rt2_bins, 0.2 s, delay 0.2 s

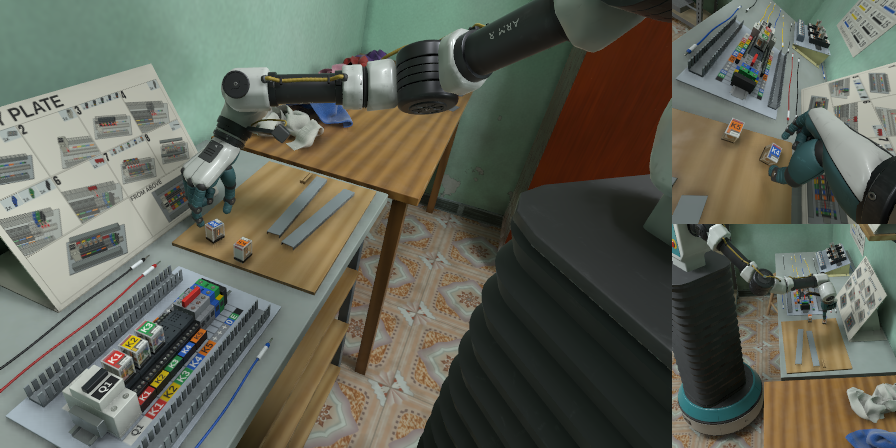R 398 -546 851, 0 0 -100, 84 55 0, 30, tips 15 15 125, 15 77 126, 6 44 74, -10 40 66, -22 39 60. Base. Camera 452 144 1322, -33 -75 -57, -94 33 11

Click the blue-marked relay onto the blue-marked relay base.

0 129 128 121 128 128 128 255 128 133 128 128 124 128 128 128 128 128 128 128 128 128 128 128 128 128
